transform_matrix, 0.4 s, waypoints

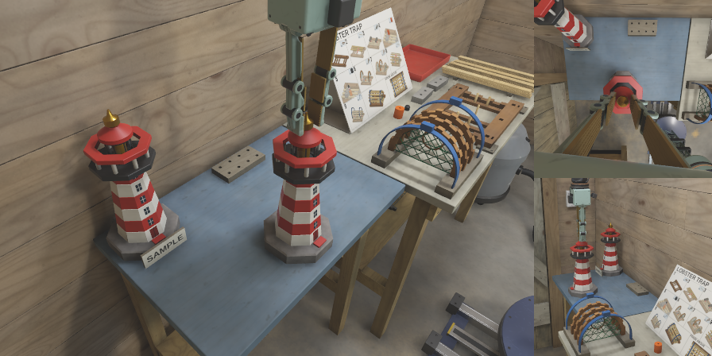R 717 584 320, 1 0 -100, -13 -99 0, 37. Camera 375 1061 664, 52 -57 -64, -74 -67 0
matrix: 0.991 -0.133 0.005 0.717 -0.133 -0.991 0.000 0.584 0.005 -0.001 -1.000 0.320; gripper: 0.037

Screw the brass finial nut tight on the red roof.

matrix: 0.982 0.190 0.004 0.718 0.190 -0.982 -0.002 0.584 0.003 0.003 -1.000 0.320
